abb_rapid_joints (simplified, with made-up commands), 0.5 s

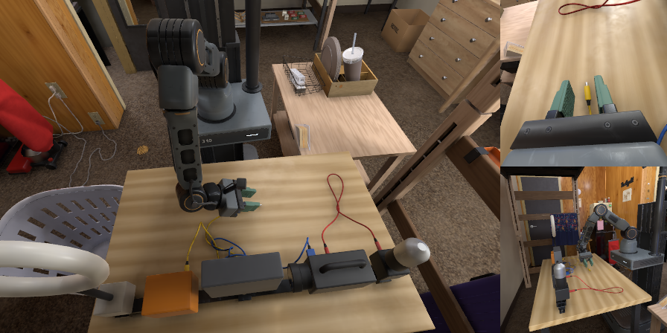R joints 13 45 111 -117 -68 -154, 459 68 50, -4 86 -51, 100 3 -1, 36. Torso joints 419. Base. Camera 785 2 667, -59 11 -80, 18 98 0
MoveAbsJ [13.0,45.1,111.0,-116.6,-68.2,-154.3], v10, fine, tool0;
g_MoveTo 35.5;
Set_torso [419.3];
Set_base [0.0,0.0,0.0];

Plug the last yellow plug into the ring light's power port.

MoveAbsJ [13.1,49.3,109.4,-115.3,-66.9,-156.9], v60, fine, tool0;
g_MoveTo 24.5;
